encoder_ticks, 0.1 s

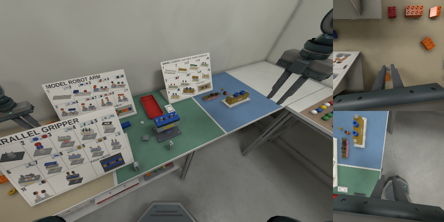R joints 110 70 -88 110 -76 107 107, 500 -438 307, 0 0 -100, -91 -42 1, 28. L joints 98 77 -113 71 -83 76 25, 521 726 68, 0 0 -100, -54 84 0, 18. Torso joints 729. Base. Head 0 46. Camera 135 1 613, 69 0 -72, 0 -100 0
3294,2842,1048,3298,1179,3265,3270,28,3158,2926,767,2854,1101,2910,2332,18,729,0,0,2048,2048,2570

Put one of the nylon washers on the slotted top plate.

3292,2842,1047,3299,1177,3262,3270,28,3239,2948,805,2960,1065,3018,2353,14,730,0,0,2048,2048,2570
